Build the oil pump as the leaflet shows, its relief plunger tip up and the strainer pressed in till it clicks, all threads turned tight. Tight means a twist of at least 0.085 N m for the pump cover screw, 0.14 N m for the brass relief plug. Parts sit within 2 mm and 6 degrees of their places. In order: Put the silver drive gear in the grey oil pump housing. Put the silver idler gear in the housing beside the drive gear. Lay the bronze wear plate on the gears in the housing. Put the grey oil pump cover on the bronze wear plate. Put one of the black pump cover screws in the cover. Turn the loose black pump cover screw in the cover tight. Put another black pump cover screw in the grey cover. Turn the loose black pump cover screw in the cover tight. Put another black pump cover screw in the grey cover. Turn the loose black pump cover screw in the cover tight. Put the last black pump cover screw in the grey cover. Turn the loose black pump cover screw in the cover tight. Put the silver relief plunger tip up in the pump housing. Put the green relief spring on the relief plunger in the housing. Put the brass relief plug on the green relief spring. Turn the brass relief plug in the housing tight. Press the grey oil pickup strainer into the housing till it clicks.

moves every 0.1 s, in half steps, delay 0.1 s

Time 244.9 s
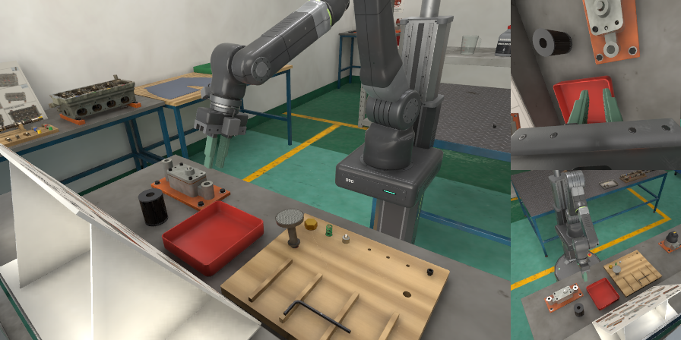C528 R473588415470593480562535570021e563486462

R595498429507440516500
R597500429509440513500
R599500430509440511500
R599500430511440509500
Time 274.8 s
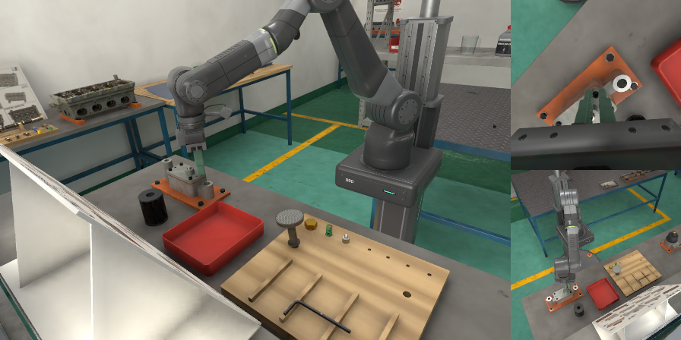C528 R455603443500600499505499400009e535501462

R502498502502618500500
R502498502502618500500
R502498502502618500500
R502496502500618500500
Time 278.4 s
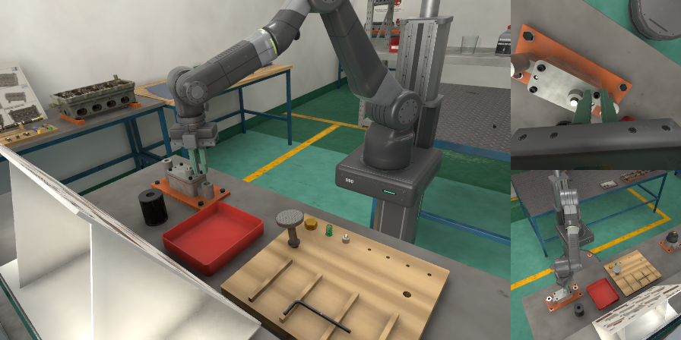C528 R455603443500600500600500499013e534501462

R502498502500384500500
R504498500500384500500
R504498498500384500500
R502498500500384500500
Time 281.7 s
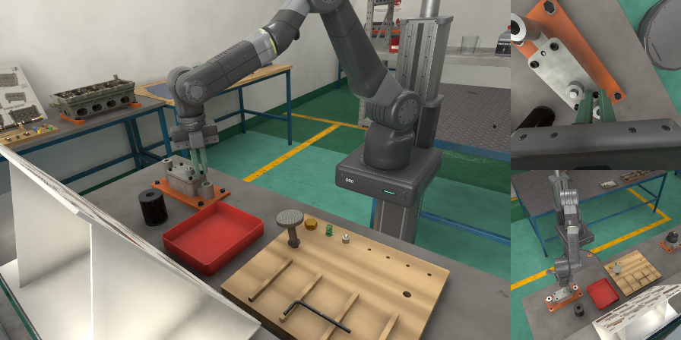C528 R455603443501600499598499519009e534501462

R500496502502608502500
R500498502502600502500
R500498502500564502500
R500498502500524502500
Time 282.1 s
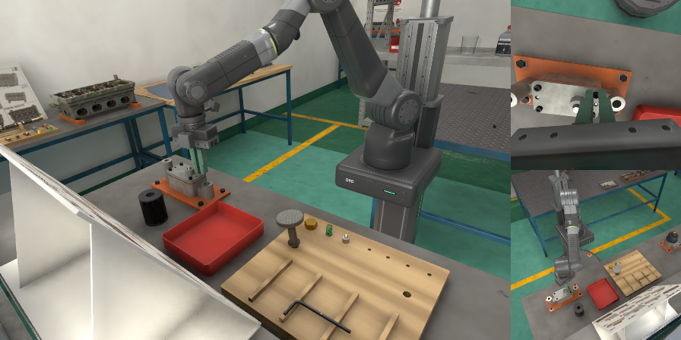C528 R455603443501600499584499446008e534501462

hold
hold
R500498502500502500510
R500498502500502500507
hold
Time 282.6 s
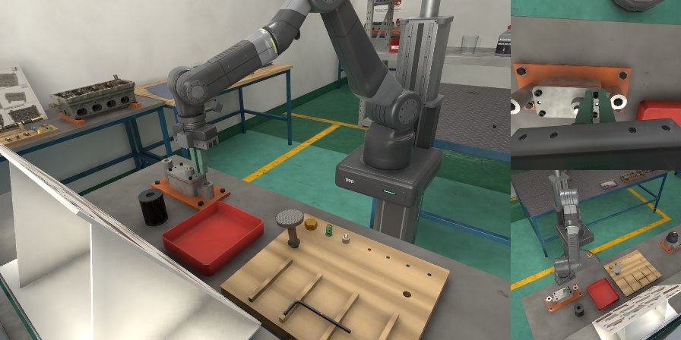C528 R455603443501600499583499444011e534501462

hold
hold
hold
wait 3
R504482500500498502500
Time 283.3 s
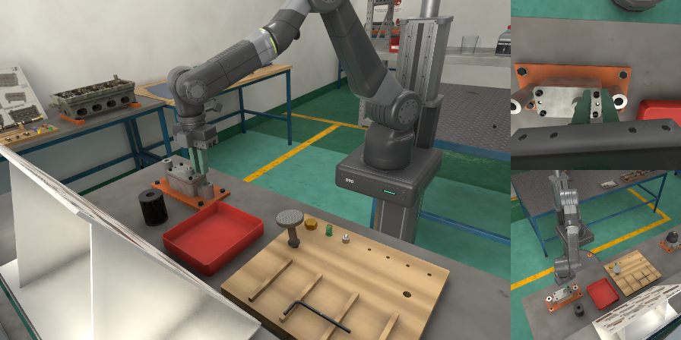C528 R455603443500600499583499444014e534501462

R506468496500494504500
R513466487499482508500
R522478476499468512511
R531482464499454518500
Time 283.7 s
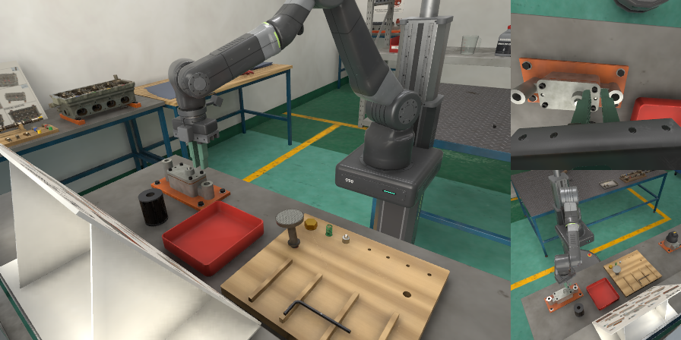C528 R457598441496600499588503452015e540497463

R539484457500444522500
R545486453500440524500
R547490452500440524500
R547492452500440524500
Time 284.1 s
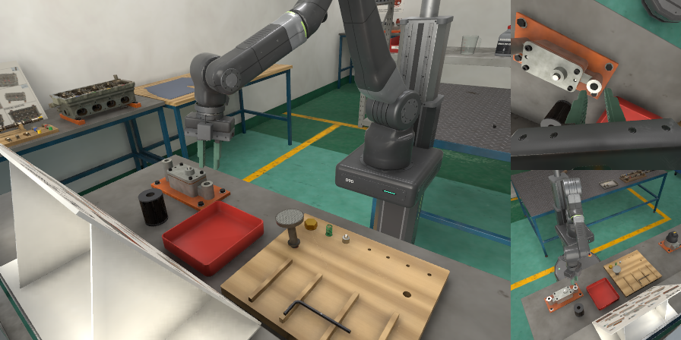C528 R465595431481598494598519492026e552490462

R547490452500438522500
R548490450502438520500
R552492450503440520500
R555494452505440518500
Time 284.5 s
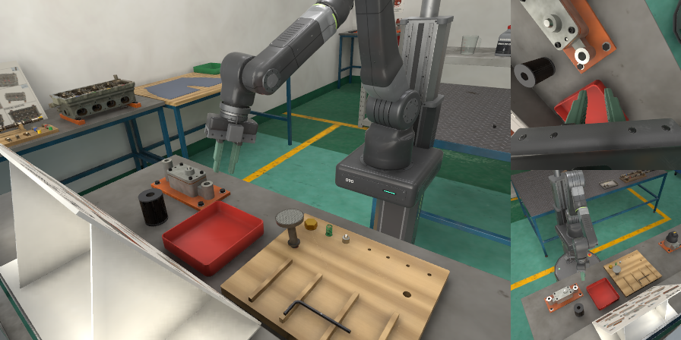C528 R475594420470594484587534537026e562486463

R555492454507440516500
R557494454509440513500
R559494453511440513500
R559494455513440513500
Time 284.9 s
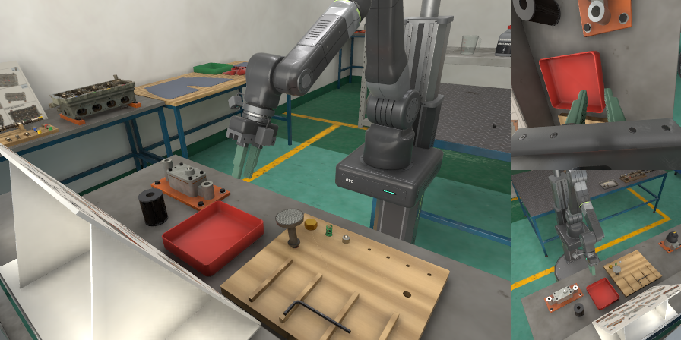C528 R487592410468592475556539573026e570483463

R559496457515442511500
R559498457517442511500
R559498459519442511500
R559498461519442513500
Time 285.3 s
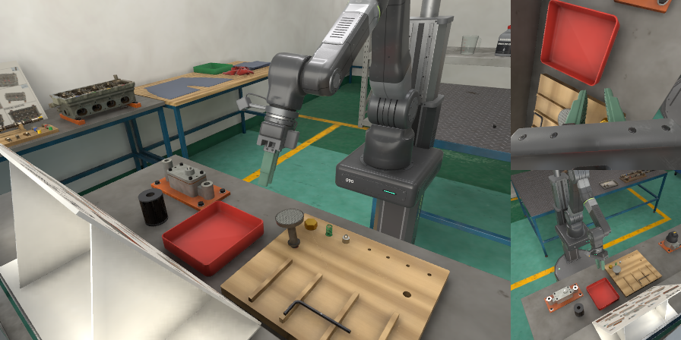C528 R498592401471592473520533592026e574483462

R559498461519444513500
R561500463517444513500
R559500463517442513500
R559502463515442513500
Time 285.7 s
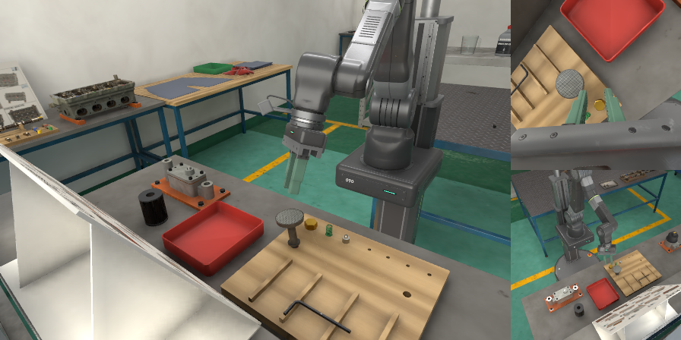C528 R511592392473593475476519595026e578482460

R561504463513440513500
R563508463509440513500
R563512463505440512500
R556522468503446510500
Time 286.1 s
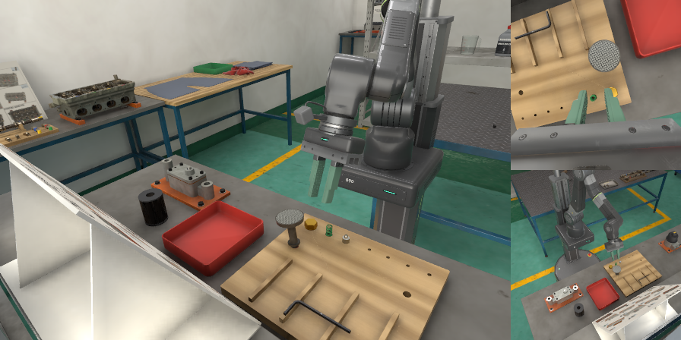C528 R527593383475593471431504572026e584482458

R546532474500454506500
R531540484498470502500
R516538493498486500500
R506532500
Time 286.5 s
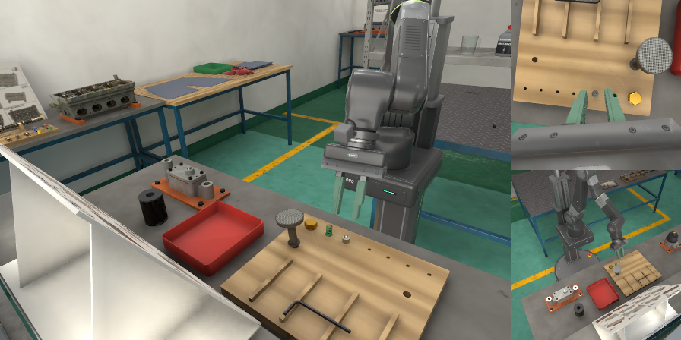C528 R535601377481592465413500549026e583484453

R502522502
R500512502
hold
hold
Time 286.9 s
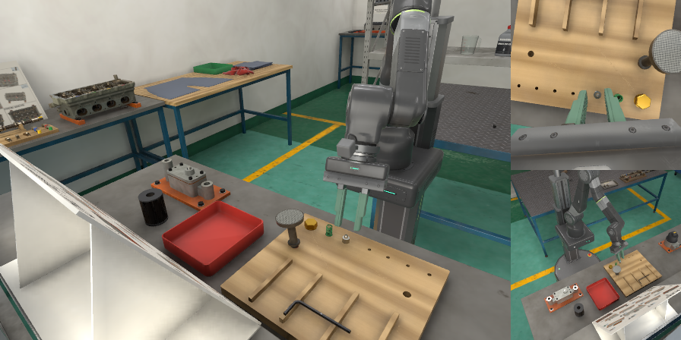C528 R536605377481592465412500548026e583485451

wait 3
R498498502
hold
R500500504
hold
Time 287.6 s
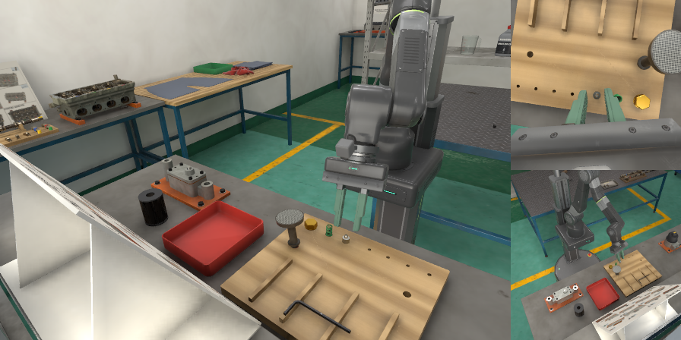C528 R535605377481592465412500548026e583485451

R500498502
R500500502
R500514502498498500500
R500526502
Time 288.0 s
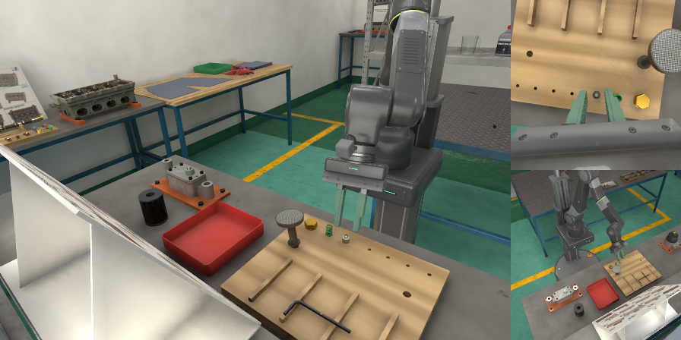C528 R535607378481592465412500548026e582485450

R500526500
R500520502
R500512502
R500508502
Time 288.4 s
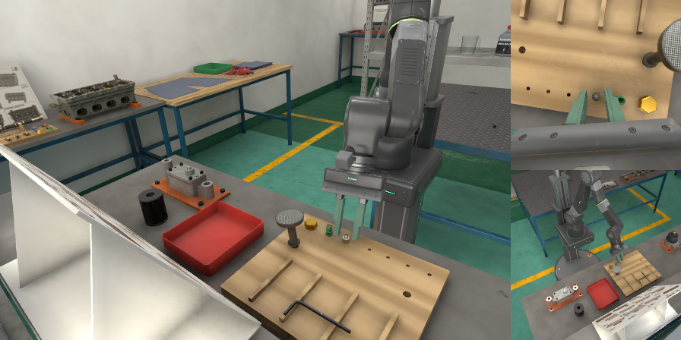C528 R535611378481592464412501547026e581487447

R500506502500500502500
R500504502
hold
hold
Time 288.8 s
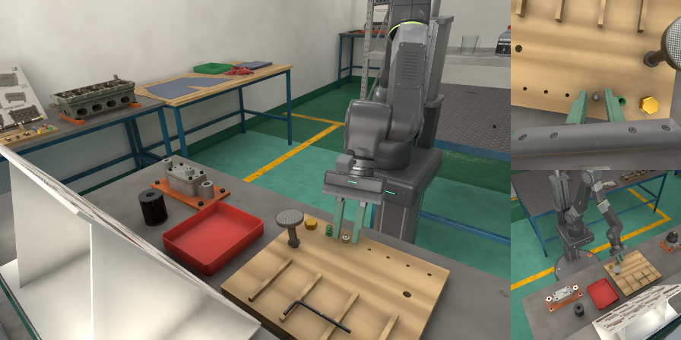C528 R535612377481591464412500547026e581488445

R500500502500500500482
hold
hold
hold
hold
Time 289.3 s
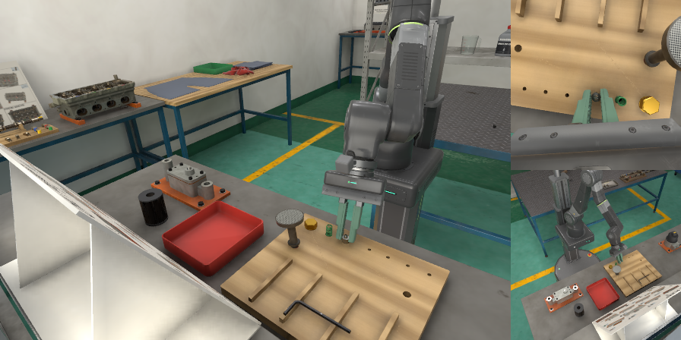C528 R535613377481591465412500547013e581488445

hold
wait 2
R502482502
R500462502
R496444504
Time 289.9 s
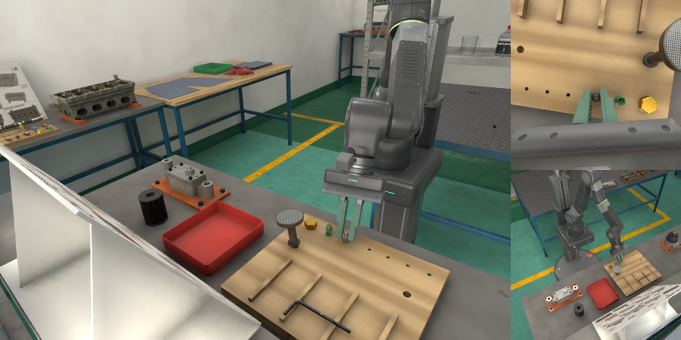C528 R535609377481591465412500547013e582486448

R487436511500504500500
R456434531500510500500
R426438550498518500500
R406454563498522500500
